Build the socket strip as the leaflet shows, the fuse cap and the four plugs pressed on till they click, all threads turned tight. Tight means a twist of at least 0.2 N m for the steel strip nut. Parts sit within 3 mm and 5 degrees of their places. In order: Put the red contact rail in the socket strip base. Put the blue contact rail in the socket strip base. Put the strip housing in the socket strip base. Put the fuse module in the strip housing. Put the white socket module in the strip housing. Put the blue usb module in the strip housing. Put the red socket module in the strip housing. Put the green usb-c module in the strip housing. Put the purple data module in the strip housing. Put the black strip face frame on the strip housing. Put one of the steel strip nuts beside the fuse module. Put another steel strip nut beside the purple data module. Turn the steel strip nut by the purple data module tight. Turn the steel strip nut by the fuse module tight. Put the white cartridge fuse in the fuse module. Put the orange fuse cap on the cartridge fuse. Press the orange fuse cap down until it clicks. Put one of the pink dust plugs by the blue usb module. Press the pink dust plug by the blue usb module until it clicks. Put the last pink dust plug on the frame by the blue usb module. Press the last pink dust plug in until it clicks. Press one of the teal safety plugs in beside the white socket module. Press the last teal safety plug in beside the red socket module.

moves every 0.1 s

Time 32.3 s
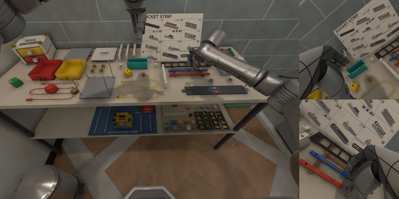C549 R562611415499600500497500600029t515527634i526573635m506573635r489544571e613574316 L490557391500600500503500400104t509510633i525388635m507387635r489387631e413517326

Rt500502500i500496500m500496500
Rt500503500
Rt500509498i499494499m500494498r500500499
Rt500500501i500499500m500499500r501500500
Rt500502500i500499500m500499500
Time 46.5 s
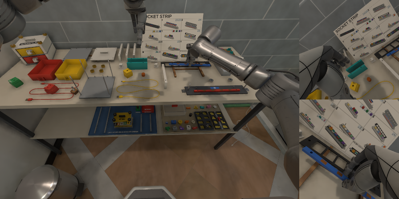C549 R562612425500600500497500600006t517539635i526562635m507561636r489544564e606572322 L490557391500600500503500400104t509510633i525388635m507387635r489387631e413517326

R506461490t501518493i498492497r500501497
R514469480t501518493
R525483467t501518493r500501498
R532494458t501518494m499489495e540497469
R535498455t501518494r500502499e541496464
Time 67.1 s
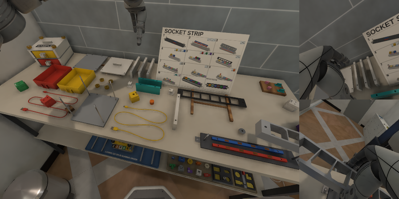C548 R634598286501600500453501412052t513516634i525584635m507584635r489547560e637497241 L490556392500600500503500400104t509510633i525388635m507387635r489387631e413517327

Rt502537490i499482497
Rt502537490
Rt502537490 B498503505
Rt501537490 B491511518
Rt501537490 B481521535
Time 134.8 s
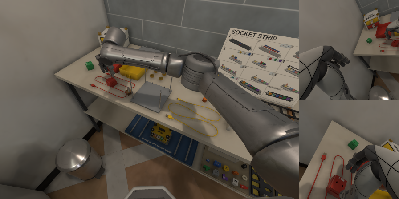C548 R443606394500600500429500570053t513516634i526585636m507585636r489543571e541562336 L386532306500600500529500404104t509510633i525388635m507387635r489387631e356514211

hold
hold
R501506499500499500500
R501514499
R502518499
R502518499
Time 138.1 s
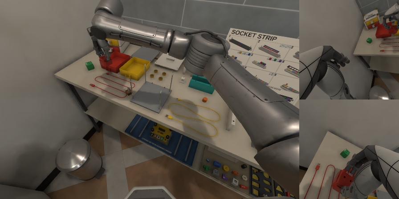C548 R444580394500600500428500569034t514525634i526575635m507576635r489546561e542547338 L386532306500600500529500404104t509510633i525388635m507387635r489387631e356514210

R537480487500491500500t502527492
R548490484499489500500t502527492
R553496483499488500500t502527492
R554500482499487500500t502527492e555505497
R553501482499487500500t502527492e552506494
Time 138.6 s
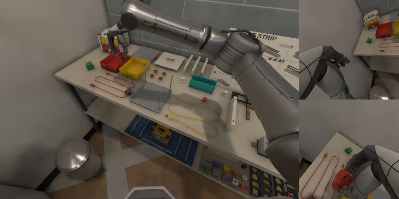C548 R468574386500600501415499553034t514525634i526575635m507576635r489547560e569548338 L386532306500600500529500404104t509510633i525388635m507387635r489387631e356514210

R553500482499488499500t502527492e549506491
R554500482499488499500t502527492e548506488
R554500482499487500500t502527492e546506486
R554500482499487500500t502527492e546503483
R554500481498488499500t502527492e543503481
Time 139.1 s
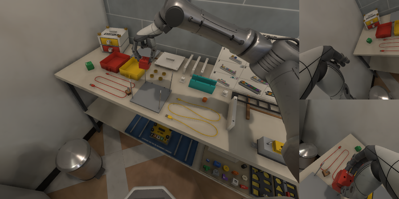C548 R497574376500600502405499532034t514525634i526575635m507576635r489547560e596550331 L386531306500600500529500404104t509510633i525388635m507387635r489387631e355514211

R553500481498488499500t502527492e541503479
R553500482499487500500t502527492
R553501482499487500500t502527492
R553500482499488499500t502527492
R553500481499488499500t502527492
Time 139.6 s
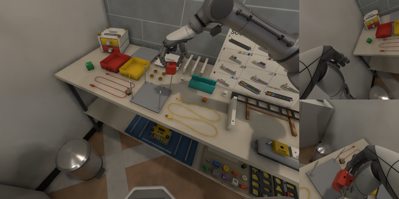C548 R522574368500600501401499511034t514525634i526575635m507576635r489547560e618552318 L385532306500600500529500404104t509510633i525388635m507387635r489387631e355515210

R553500480499487500500t502527492
R553500478499487500500t502527492
R552500476499488499500t501527492
R550500475498488499500t501527492
R549500473498487499500t501527492
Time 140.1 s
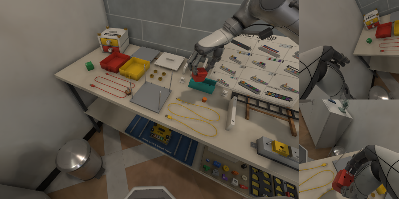C548 R550574356500600501401500488034t514525634i526575635m507576635r489547560e634551301 L385532306500600500529500404104t509510633i525388635m507387635r489387631e355515210

R548500472499487499500t501527492e524491468
R547500470499488500500t501527492e522488465 Le499501504
R546501468499488500500t501527492
R545501467499488499500t501527492m499487496
R545499466499488499500t501527492
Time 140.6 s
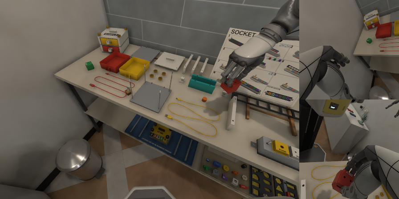C548 R578574339499600501407500463034t514525634i526575635m507576635r489547560e646544281 L385532306500600500529500404104t509510633i525388635m507387635r489387631e355515211

R544500465499488499500t501527492
R543500464499488499500t501527492
R543500464498488499500t501527492
R543500464498488499500t501527492
R544500464499488499500t501527492
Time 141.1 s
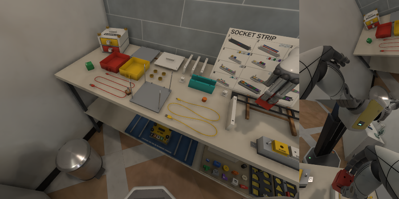C548 R602574320500600501418500443034t514525634i526575635m507576635r489547560e651529258 L385532307500600500529500404104t509510633i525388635m506387635r489387631e355515211

R544500464499488499500t501527492
R543500464499488499500t501527492
R543500464499488499500t501527492e481454473
R543499464499488499500t501527492
R543499464499488499500t501527492
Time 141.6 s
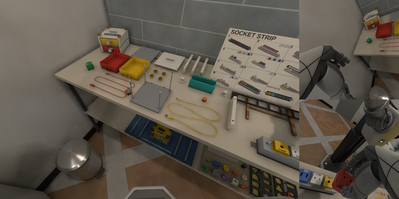C548 R625574301500600501433500426034t514525634i526575635m507576635r489547560e642503241 L385532307500600500529500404104t509510633i525388635m507387635r489387631e355515211

R544500464499488499500t501527492
R544500464499488499500t501527492
R542502464499488499500t501527492
R539505467500489499500t501527492
R529515476500492499500t501527492
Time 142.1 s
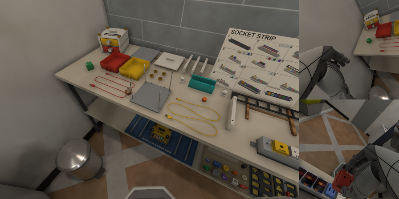C548 R648576283499600501451500413034t514525634i526575635m507576635r489547560e635493232 L385532307500600500529500404104t509510633i525388635m507387635r489387631e355515212

R517524486499496499500t501527492
R508528493499498499500t501527492
R503528497t501527492
R500527498t501527492
R500527498500500499500t501527492
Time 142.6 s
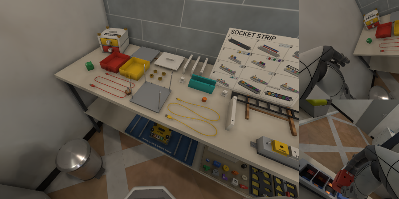C548 R653590279499600500454500411034t514525634i526575635m507576635r489547560e638497234 L385532307500600500529500404104t509510633i525388635m507387635r489387631e355515211

R500527498t501527492
R500525499t501527492
R499515499t501527492
Rt501527492
Rt501527492
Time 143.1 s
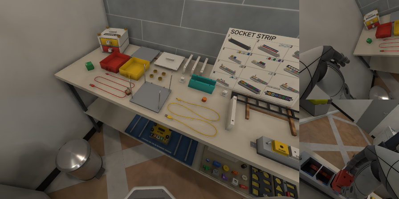C548 R652601279500600500454500411034t514525634i526575635m507576635r489547560e641501237 L385532307500600500529500404104t509510633i525388635m507387635r489387631e355515211

Rt500527492
Rt500527492
Rt500527492
Rt500527492
R499499500t500527492
Rt500527492
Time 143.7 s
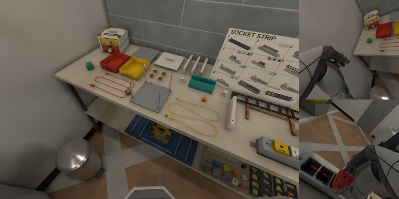C548 R652601280500600500454500411034t514525634i526575635m507576635r489547560e641501237 L385532307500600500529500404104t509510633i525388635m507387635r489387631e355515212

Rt500527492
Rt500527492
Rt500527492
R500504499t500527492i498486496
R500513499t500527492
R500514499t500527492
Rt500527492
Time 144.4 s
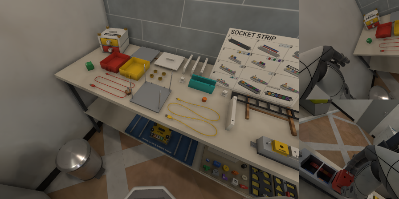C548 R652605280500600500454500411034t514525634i526575635m507576635r489547560e642503239 L385532307500600500529500404104t509510633i525388635m507387635r489387631e355515212

Rt500527492
Rt500527492
Rt500527492
Rt500527492
R499500499t500527492
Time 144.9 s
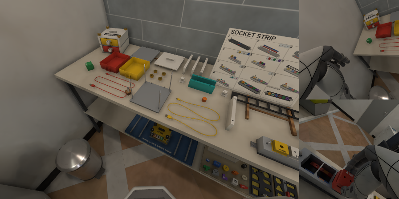C548 R652605279500600500454500411034t514525634i526575635m507576635r489547560e642503239 L385532307500600500529500404104t509510633i525388635m507387635r489387631e355515212

R498499497501500497500t500527492
R496499495502501494500t500527492
R494498494503501493500t500527492
R494498495503501493500t500527492
R496500496t500527492
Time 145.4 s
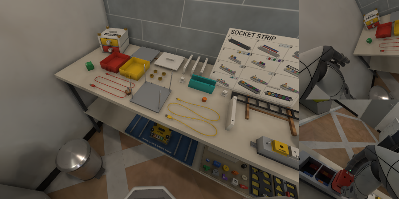C548 R651605278511599504454508412034t514525634i526575635m507576635r489547560e639499236 L385532307500600500529500404104t509510633i525388635m507387635r489387631e355515212

R500503498t499527492
R501504499t499527492
R500504499t499527492
R498502499t499527492
R496500498t499527492
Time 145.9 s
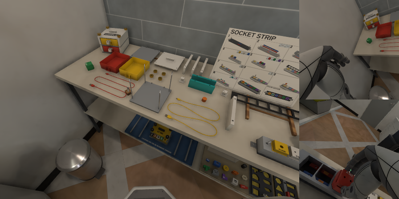C548 R650607278510599504453508412034t514525634i526575635m507576635r489547560e640499237 L385532307500600500529500404104t509510633i525388635m507387635r489387631e355515212

Rt499527492
Rt499527492
R500501499499500502500t499527492
R501503500499500504500t499527492m500487495
R502505500498500505500t499527492i498487497
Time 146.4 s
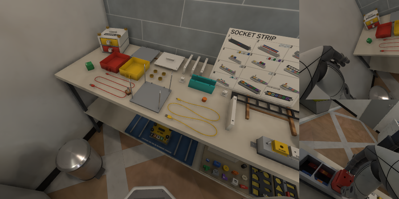C548 R650608278507600503453505412034t514525634i526575635m507575635r489547560e640500237 L385532307500600500529500404104t509510633i525388635m507387635r489387631e355515211

R503506500498500506500t499527492
R504506500498500506500t499527492
R503505500499500505500t499527492
R502505500t499527492
R501505499t499527492
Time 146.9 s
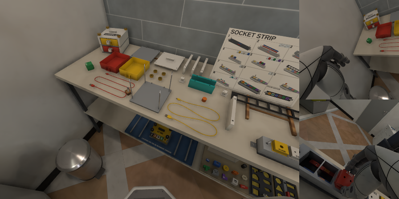C548 R651611278499600500453499412034t514525634i525575635m507575635r489547560e643505240 L385532307500600500529500404104t509510633i525388635m507387635r489387631e355515211

R500506499t499527492
R499505499t499527492
Rt499527492
R500500499t499527492
Rt499527492
Rt499527492
Rt499527492
Rt499527492 Lr500502500
Rt499527492 Lr499521500
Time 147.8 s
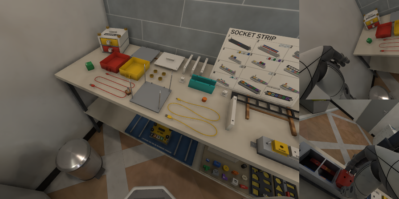C548 R651613278499600500453500412034t514525634i525575635m507575635r489547560e644507240 L385532307500600500529500404104t509510633i525388635m507387635r489387631e355515212

Rt498527492 Li501500500r499555485
Rt498527492 Lr500562458
Rt498527492 Lr501542444
Rt498527492 Lr502514459
Rt498527492
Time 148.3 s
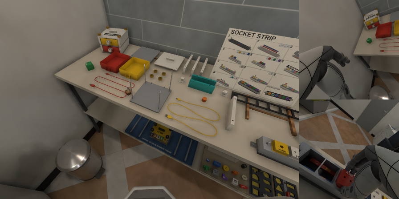C548 R651613278499600500453500412034t514525634i525575635m507575635r489547560e644507240 L385532307500600500529500404104t509510633i526388635m507387635r489457577e355515212

Rt498527492 Lr501500494
Rt498520495i499490498m499490497 Lr500500498
Rt499507498i500497499m500497499
Rt500499500i500501500m501500500
Rm500501500
Ri500501500
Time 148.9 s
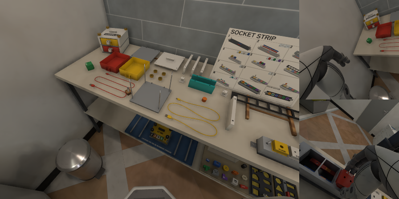C548 R652613278499600500453500412039t514522634i525577635m507577635r489547560e644507240 L385532307500600500529500404104t509510633i526388635m507387635r489457571e355515212

Rt500500499i500501500m500501500
Rt500498500i500503500m500503500
Rt499494500i500506500m500507500r500499503
Rt499494500i500506500m500507500r500497506
Rt499496500r500497507
Rt500499500m499501500r500498507
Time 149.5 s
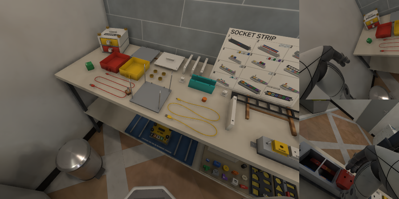C548 R651613278499600500453500412052t513516634i525584635m507585635r489544567e644507240 L385532307500600500529500404104t509510633i526388635m507387635r489457571e355515212

Ri500501500
Rr500500503
hold
R500498499
R500492499
R499486500
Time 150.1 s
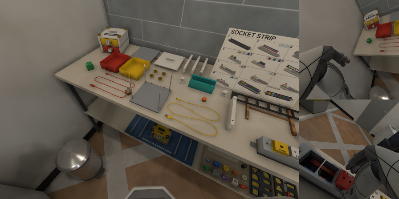C548 R652611278499600500453500412052t513517634i525584635m506585635r489543571e643506240 L385532307500600500529500404104t509510633i526388635m507387635r489457571e355515211

R499479499
R499475499
R500478499
R500485499
R500492499
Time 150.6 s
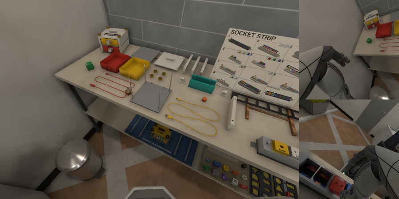C548 R651601278499600500453500412052t513517634i525585635m506585635r489543571e640500237 L385532307500600500529500404104t509510633i526388635m507387635r489457571e355515212

hold
R500500499
hold
hold
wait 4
B504500495
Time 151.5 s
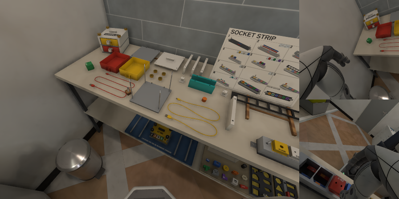C548 R651601278499600500453500412052t513517634i525585635m506585635r489543571e640500237 L385532307500600500529500404104t509510633i526388635m507387635r489457571e355515212

B514500482
R500500500 B527499465
R500501503499500500500 B539498451
B545498443
B544498443
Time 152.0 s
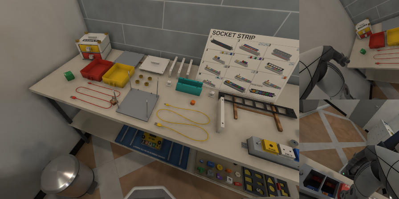C548 R651601278499600500453499412052t513517634i525585635m506585635r489543571e641501237 L385532307500600501529500404104t509510633i526388635m507387635r489457571e355515212

B537498452
B525499467
B511499484
hold
hold
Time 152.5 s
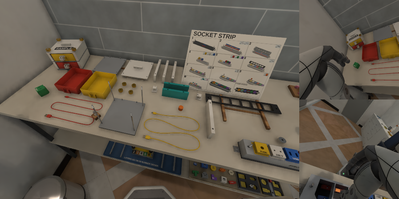C548 R651601277499600500453499412052t513517634i525585635m506585635r489543571e640500236 L385532306500600500529500404104t509510633i526388635m507387635r489457571e355515210

hold
hold
hold
hold
hold
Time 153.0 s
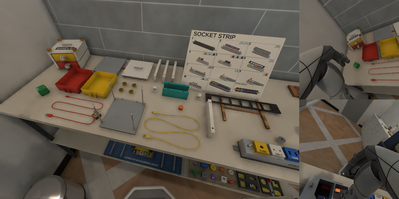C548 R651601278499600499453499412052t513517634i525585635m506585635r489543571e640500236 L385532307500600500529500404104t509510633i526388635m507387635r489457571e355515211

hold
hold
hold
L501500500500500499500
L505501502501500496500
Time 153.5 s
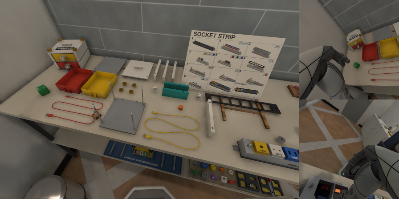C548 R651601278499600500453499412052t513517634i525585635m506585635r489543571e640500237 L386532307500600500529500404104t509510633i526388635m507387635r489457571e355515212

L511501505501499491500
L517502509501498486500e500497504
L523502514502497481500e501495504
L528501517502495475500e500495505
L531497520502493469500e500496506
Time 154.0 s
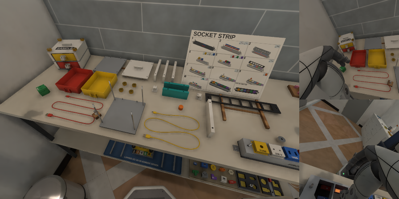C548 R651601278499600500453499412052t513517634i525585635m506585635r489543571e640500237 L398533314530595503533493406104t509510633i526388635m507387635r489457571e354513214

L530493524501489464500e500496506
L527488529500485459500e500496508
L520483536498480453500e500495510
L508480543496475449500e499496510
L491480550494469446500e499497511
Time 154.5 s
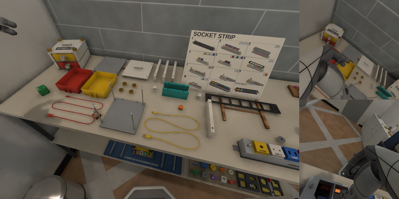C548 R651601278499600500453499412052t513517634i525585635m506585635r489543571e640500237 L412524333586546522543459420104t509510633i526388635m507387635r489457571e354511220

L470485556491463443500e499498511
L445496559489458441500e498500512
L418512558488452440500e498500513
L394535548487445440500
L376560530486439442500
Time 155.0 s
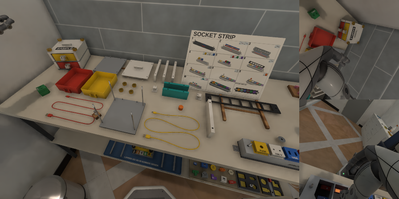C548 R651601278499600500453499412052t513517634i525585635m506585635r489543571e640500236 L376524366545472585514408463104t509510633i526388635m507387635r489457571e353511227

L372576509487437444500
L391568499493440446500
L428546505500448448500
L462536514504455449500
L486539516502460450500
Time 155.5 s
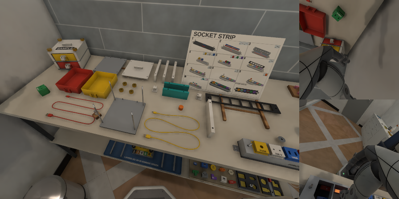C548 R651601278499600500453499412052t513517634i525585635m506585635r489543571e640500237 L323555373433497574454423455104t509510633i526388635m507387635r489457571e348521240

L499542512498464453500
L501540507495468458500
L497535502492473463500e500525534
L499532501491478466500e501527531
L508529502491483467500e503526530
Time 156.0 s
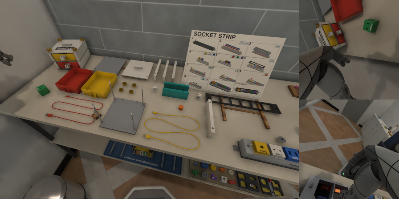C548 R651601277499600500453499412052t513517634i525585635m506585635r489543571e640500236 L321579375425561527441459430104t509510633i526388635m507387635r489457571e347536258

L519524504491487467500e505525529
L529519505491492467500e506526530
L534516504492495469500e507524527
Re501502501 L535513503493498472500e507521523
L533507502494500475500e507518519
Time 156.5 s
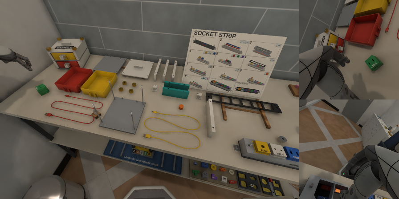C548 R651600277499600500453499412052t513517634i525585635m506585635r489543571e640500236 L338591376471596505435485426104t509510633i526388635m507387635r489457571e350548272

L528503501495501479500e507512517
L523502500496501483500e506512513
L517499500498501488500e505509510
Re501500501 L510499499499501493500
L503500499
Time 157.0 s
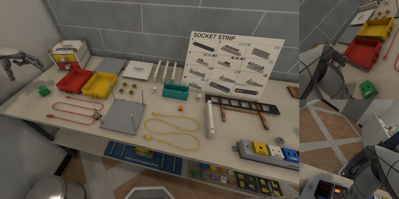C548 R652602277499600500453499412052t513517634i525585635m506585635r489543571e640500236 L351594377499600500431500428104t509510633i526388635m506387635r489457571e352555277

L501500499
L500497499500500500500
hold
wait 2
L499500499
hold
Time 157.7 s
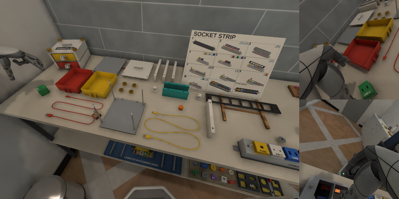C548 R651601277499600500453499412052t513517634i525585635m506585635r489543571e640500236 L351593377500600500431500428104t509510633i526388635m506387635r489457571e352554278

L499499499
hold
hold
L500506498t500497501i500502501m500501500
L500514498t501494501i500505501m500505500e500504499
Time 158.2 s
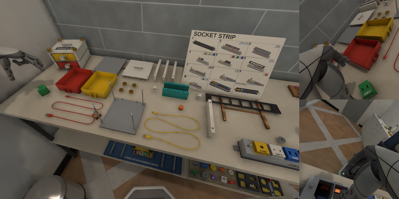C548 R651601277499600500453499412052t513517634i525585635m506585635r489543571e640500236 L351595377500600499431500428104t509510633i526388635m506388635r489457571e352555278

L500521499t501491501i500508501m500508500e501508500
L500525499t502490500i500508499m500510500e501510500
L500522499t502491499i500503498m500510500
L501514499t501491500i500502498m500510500
L501506499t501491500i500503499m500511500
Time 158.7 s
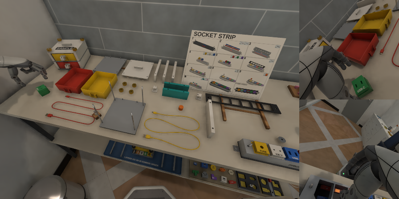C548 R651601277499600500453499412052t513517634i525585635m506585635r489543571e640500236 L351606377500600499431500428078t511495634i526400636m506402635r489457571e353559277

Lt502490500i500507500m500511500
Lt501492500i500510500m500505500
Lt500497500i500510500m500505500
Lt500498500i500504500
Li500504500
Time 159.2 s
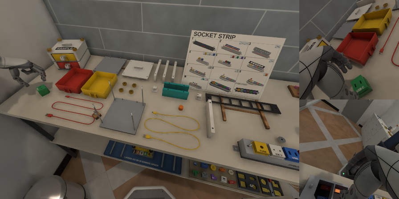C548 R651601277499600500453499412052t513517634i525585635m506585635r489543571e640500236 L351607377500600500431500428056t513485634i525412636m506413635r489457571e353559277

L500500499t500496500m500502500r500500499
L500506499t500501500i500501500m500501500r500499500
L501514500501499500500t500498500i500502500m500502500r500499500
L501517500t500501500i500501500m501500500r500500501
L500517499
